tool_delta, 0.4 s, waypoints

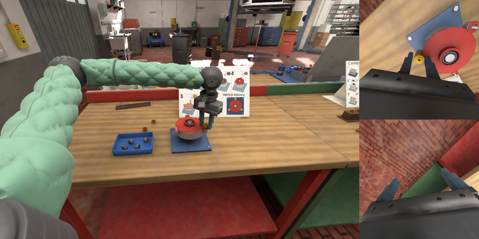R 786 281 141, 0 100 0, -86 0 51, 110. L 112 395 577, 0 100 0, -78 0 63, 32. Head 31 32. Camera 505, 0 54 84, 100 1 0

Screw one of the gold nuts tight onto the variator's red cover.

R500500500500500500500 L500500500500500399500 E500500
